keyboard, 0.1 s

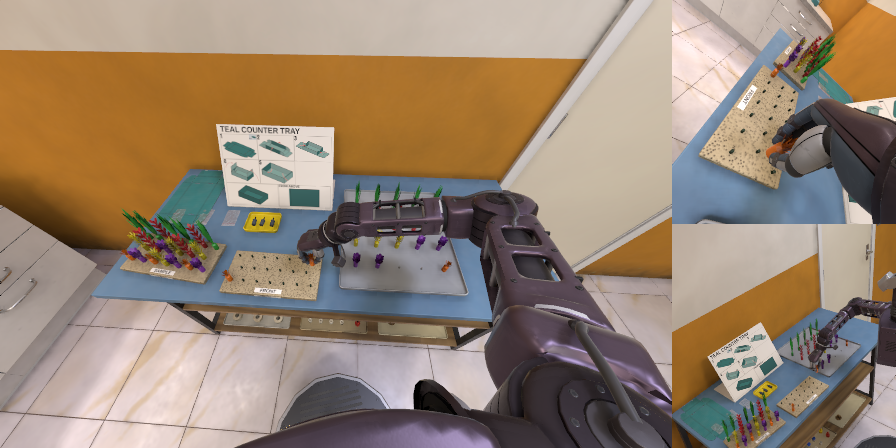R -66 533 318, 0 100 0, -97 0 24, 8, tips 13 29 104, 20 49 105, 5 50 104, -9 35 47, -18 35 43. Base. Head -12 50. Camera 646, 0 77 64, 100 0 0

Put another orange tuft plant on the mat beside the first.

> a22 f4 s3 x8 ring 0 1 -1
